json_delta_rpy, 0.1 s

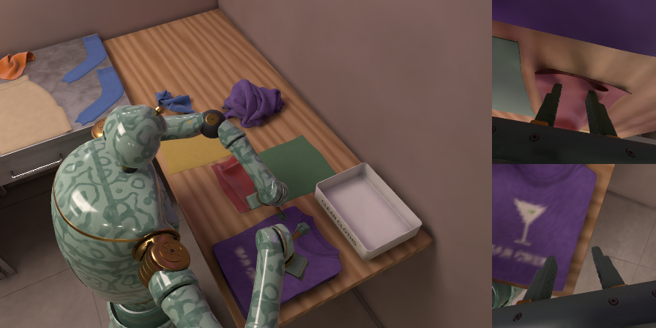R 393 -349 987, 27 0 -96, 49 -86 14, 50. L 471 0 824, -1 53 -85, -100 -2 0, 35. Base. Camera 106 -721 1984, 27 59 -77, 89 -45 -3

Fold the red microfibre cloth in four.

{"left": {"position": {"x": -0.3, "y": -0.1, "z": -3.4}}}
